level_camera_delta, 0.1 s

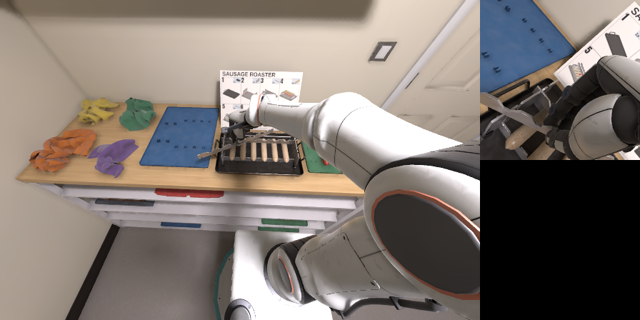R -9 547 519, -3 100 2, -35 -3 93, 0, tips 22 56 177, 34 75 178, 9 77 177, -15 61 79, -31 60 72. Base. Head 3 53. Camera 1535, 0 80 60, 100 0 0

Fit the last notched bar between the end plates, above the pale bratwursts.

R534500500500518499500t503516495i497492497m499493496r500501500l501500500 B500500500
